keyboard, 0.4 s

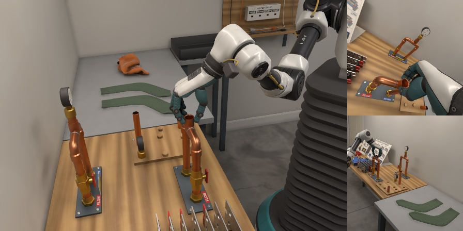R 24 406 657, -1 100 0, -100 -1 3, 21, tips 15 29 124, 21 65 125, 4 64 126, -13 59 122, -27 61 109. Base. Camera 1447, -2 52 86, 100 4 0

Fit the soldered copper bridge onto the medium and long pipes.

> z19 thumb 0 -13 0 index 0 12 0 middle 0 12 0 ring 0 14 0 little 0 13 0
